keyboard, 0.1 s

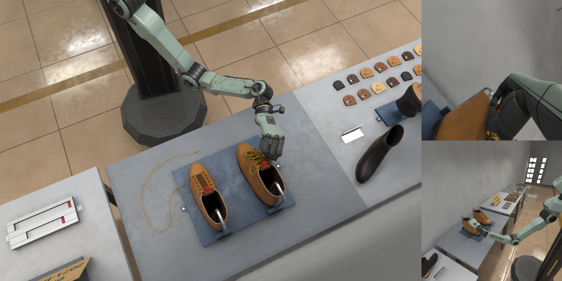R 191 1068 377, -18 58 -80, 30 -74 -60, 0, tips 22 45 129, 24 68 131, 8 52 90, -14 48 80. Camera 1236, -2 92 39, 100 2 0

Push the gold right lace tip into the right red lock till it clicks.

> thumb 0 1 0 index 1 -2 0
